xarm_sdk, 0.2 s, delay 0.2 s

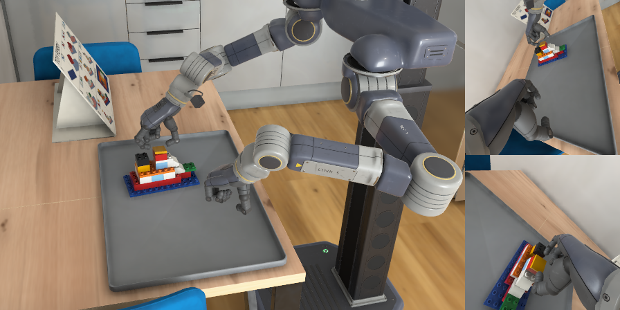R 532 -33 108, 0 0 -100, 100 10 0, 25, tips 16 19 107, 16 73 108, 6 44 67, -10 41 58, -22 40 53. L 418 291 142, 0 0 -100, -58 82 0, 26, tips 16 -19 106, 16 -75 107, 7 -43 74, -10 -40 66, -21 -40 59. Base. Camera 663 1242 907, -21 -81 -54, -97 24 2
right.set_servo_cartesian([532.4, -33.2, 108.1, 179.9, 0.0, 95.7])
right.set_gripper_position(219)
right.move_thumb(16.4, 18.6, 106.8)
right.move_index(16.4, 73.3, 108.2)
right.move_middle(6.4, 43.5, 66.7)
right.move_ring(-9.9, 40.8, 58.4)
right.move_little(-21.7, 39.7, 52.7)
left.set_servo_cartesian([418.2, 290.7, 141.6, -179.9, 0.1, -144.7])
left.set_gripper_position(227)
left.move_thumb(15.9, -18.6, 106.5)
left.move_index(16.3, -75.2, 107.3)
left.move_middle(6.6, -43.2, 73.6)
left.move_ring(-9.8, -40.3, 66.0)
left.move_little(-21.1, -39.5, 59.4)
base.move(0.0, 0.0, 0.0)

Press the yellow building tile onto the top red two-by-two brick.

right.set_servo_cartesian([532.5, -32.8, 114.4, 179.9, 0.1, 95.7])
right.set_gripper_position(214)
right.move_thumb(16.2, 19.8, 106.3)
right.move_index(16.4, 73.8, 107.2)
right.move_middle(6.4, 43.5, 73.7)
right.move_ring(-9.9, 41.5, 64.2)
right.move_little(-21.3, 39.7, 58.0)
left.set_servo_cartesian([418.3, 290.7, 141.3, -180.0, 0.2, -144.7])
left.set_gripper_position(224)
left.move_thumb(15.8, -18.6, 106.5)
left.move_index(16.2, -75.1, 106.8)
left.move_middle(6.6, -43.5, 73.0)
left.move_ring(-9.8, -40.5, 65.8)
left.move_little(-21.7, -39.5, 59.6)
